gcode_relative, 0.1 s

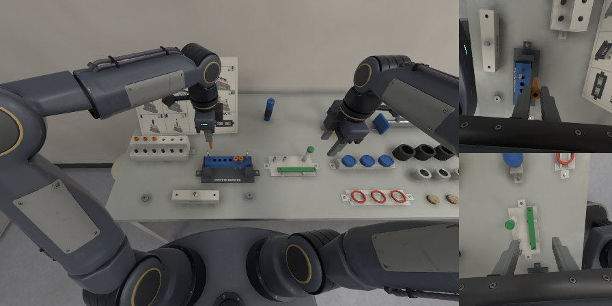R 341 -332 977, 1 0 -100, -100 9 -1, 50. L 412 19 974, 0 0 -100, 100 -9 0, 15. Base. Head -6 55. Camera 43 -8 1407, 56 -6 -82, -10 -100 0

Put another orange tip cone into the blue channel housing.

T2 G91 G1 X-9.4 Y-17.1 Z0.2 A0.0 B0.0 C0.0 S11.0
